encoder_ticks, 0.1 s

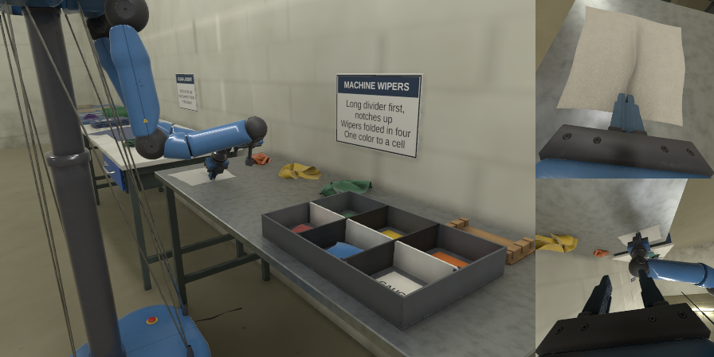R joints 16 -3 102 65 -96 -82, 454 -112 216, 22 88 -43, -97 24 0, 48. L joints -20 11 63 -38 -92 -64, 455 228 23, -2 66 -75, 100 3 0, 2. Torso joints 815. Base. Camera -175 -1385 512, 48 83 -29, 86 -51 -5
2228,2015,3213,2791,959,1112,48,1824,2175,2768,1612,1003,1324,2,815,0,0,2048

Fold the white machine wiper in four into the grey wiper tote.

2229,2014,3215,2792,958,1112,48,1822,2144,2852,1609,983,1286,0,815,0,0,2048
